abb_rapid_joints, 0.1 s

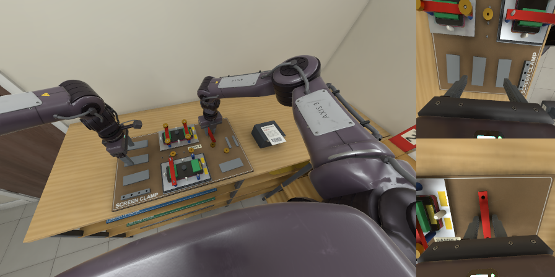R joints 95 19 -124 67 -62 16 -44, 583 -161 25, 0 0 -100, 8 -100 0, 30. L joints 111 40 -122 100 -69 12 58, 496 211 119, 0 -1 -100, -100 0 0, 83. Torso joints 771. Base. Camera 128 -19 622, 57 -16 -81, -27 -96 0
T_ROB_R: MoveAbsJ [94.6,18.9,-123.5,66.8,-61.7,16.0,-43.9], vmax, fine, tool0;
T_ROB_R: g_MoveTo 30.0;
T_ROB_L: MoveAbsJ [110.9,40.3,-122.0,100.0,-69.1,12.3,57.8], vmax, fine, tool0;
T_ROB_L: g_MoveTo 83.3;
Set_torso [770.6];
Set_base [0.0,0.0,0.0];

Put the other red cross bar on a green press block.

T_ROB_R: MoveAbsJ [94.8,19.7,-123.4,68.1,-61.0,15.2,-44.0], vmax, fine, tool0;
T_ROB_R: g_MoveTo 0.0;
